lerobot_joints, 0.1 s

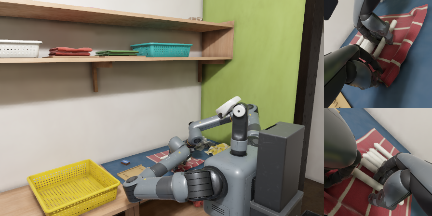R joints 113 83 -114 114 -106 51 -114, 545 -206 25, 0 -1 -100, 100 -8 0, 32, tips 17 23 123, 26 71 124, 6 72 125, -15 71 121. L joints 64 33 -61 118 45 -81 55, 498 -101 25, 0 1 -100, -81 59 1, 0, tips 19 -58 117, 25 -65 123, 6 -42 122, -13 -53 121. Torso joints 465. Base. Camera -389 834 663, 72 -67 -20, -69 -73 -2
{"right_j1.pos": 112.8, "right_j2.pos": 83.3, "right_j3.pos": -114.0, "right_j4.pos": 114.5, "right_j5.pos": -106.5, "right_j6.pos": 50.9, "right_j7.pos": -114.1, "right_grip.pos": 34, "right_thumb_x.pos": 17.1, "right_thumb_y.pos": 22.8, "right_thumb_z.pos": 123.4, "right_index_x.pos": 25.7, "right_index_y.pos": 71.3, "right_index_z.pos": 124.5, "right_middle_x.pos": 5.6, "right_middle_y.pos": 71.7, "right_middle_z.pos": 124.8, "right_ring_x.pos": -14.8, "right_ring_y.pos": 71.3, "right_ring_z.pos": 121.0, "left_j1.pos": 63.9, "left_j2.pos": 32.9, "left_j3.pos": -61.4, "left_j4.pos": 117.8, "left_j5.pos": 44.6, "left_j6.pos": -80.6, "left_j7.pos": 54.6, "left_grip.pos": 0, "left_thumb_x.pos": 18.9, "left_thumb_y.pos": -58.1, "left_thumb_z.pos": 116.8, "left_index_x.pos": 25.1, "left_index_y.pos": -64.5, "left_index_z.pos": 123.3, "left_middle_x.pos": 5.6, "left_middle_y.pos": -42.1, "left_middle_z.pos": 121.7, "left_ring_x.pos": -13.1, "left_ring_y.pos": -53.3, "left_ring_z.pos": 120.8, "t1.pos": 464.9, "forward.pos": 0.0, "left.pos": 0.0, "turn_left.pos": 0.0}

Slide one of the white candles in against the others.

{"right_j1.pos": 112.8, "right_j2.pos": 83.6, "right_j3.pos": -114.1, "right_j4.pos": 115.2, "right_j5.pos": -106.9, "right_j6.pos": 50.9, "right_j7.pos": -113.6, "right_grip.pos": 33, "right_thumb_x.pos": 17.0, "right_thumb_y.pos": 22.9, "right_thumb_z.pos": 123.4, "right_index_x.pos": 25.6, "right_index_y.pos": 71.3, "right_index_z.pos": 124.5, "right_middle_x.pos": 5.6, "right_middle_y.pos": 71.7, "right_middle_z.pos": 124.8, "right_ring_x.pos": -14.9, "right_ring_y.pos": 71.4, "right_ring_z.pos": 121.0, "left_j1.pos": 64.0, "left_j2.pos": 32.9, "left_j3.pos": -61.5, "left_j4.pos": 117.8, "left_j5.pos": 44.6, "left_j6.pos": -80.6, "left_j7.pos": 54.6, "left_grip.pos": 0, "left_thumb_x.pos": 21.0, "left_thumb_y.pos": -70.2, "left_thumb_z.pos": 109.6, "left_index_x.pos": 24.2, "left_index_y.pos": -53.6, "left_index_z.pos": 119.8, "left_middle_x.pos": 5.6, "left_middle_y.pos": -38.1, "left_middle_z.pos": 118.8, "left_ring_x.pos": -13.0, "left_ring_y.pos": -53.4, "left_ring_z.pos": 120.8, "t1.pos": 464.9, "forward.pos": 0.0, "left.pos": 0.0, "turn_left.pos": 0.0}
